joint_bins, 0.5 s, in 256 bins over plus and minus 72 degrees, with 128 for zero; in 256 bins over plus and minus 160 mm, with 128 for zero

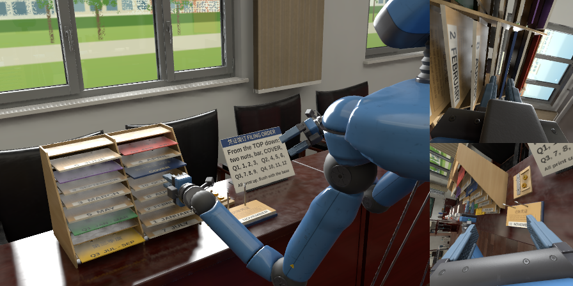R joints 4 32 121 50 -105 -150, 589 -87 1031, 49 70 -51, 25 -68 -69, 94. L joints 17 18 104 31 -36 64, 719 343 964, 100 -1 0, 0 0 100, 20. Torso joints 501. Base. Camera -483 953 1509, 79 -53 -30, -57 -82 -3

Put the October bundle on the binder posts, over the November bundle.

128 128 128 128 128 128 255 126 135 112 132 137 122 55 128 128 128 128
